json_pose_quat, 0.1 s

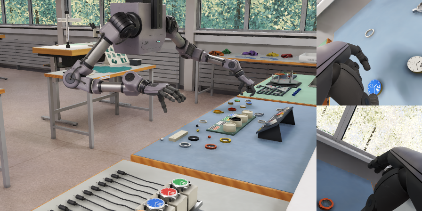R 363 -300 190, 61 13 -78, 79 -16 59, 96, tips 15 -12 123, 26 105 124, 5 106 125, -16 106 122, -40 102 103. L 431 627 57, 0 0 -100, -100 1 0, 29, tips 15 -16 108, 24 -76 110, 5 -44 74, -11 -40 66, -27 -38 59. Base. Camera 1038 -1641 563, -47 85 -24, 87 49 1
{"right": {"position": [0.363, -0.300, 0.190], "rotation": [0.162, 0.704, 0.629, 0.287], "gripper": 0.096, "thumb": [0.015, -0.012, 0.123], "index": [0.026, 0.105, 0.124], "middle": [0.005, 0.106, 0.125], "ring": [-0.016, 0.106, 0.122], "little": [-0.040, 0.102, 0.103]}, "left": {"position": [0.431, 0.627, 0.057], "rotation": [0.003, 0.702, -0.712, 0.001], "gripper": 0.029, "thumb": [0.015, -0.016, 0.108], "index": [0.024, -0.076, 0.110], "middle": [0.005, -0.044, 0.074], "ring": [-0.011, -0.040, 0.066], "little": [-0.027, -0.038, 0.059]}, "base": [0.000, 0.000, 0.000]}

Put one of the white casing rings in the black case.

{"right": {"rotation": [0.163, 0.704, 0.629, 0.286]}, "left": {"position": [0.421, 0.687, 0.057], "rotation": [-0.003, 0.761, -0.648, -0.003], "thumb": [0.016, -0.016, 0.108], "index": [0.024, -0.077, 0.110], "middle": [0.005, -0.043, 0.074]}}
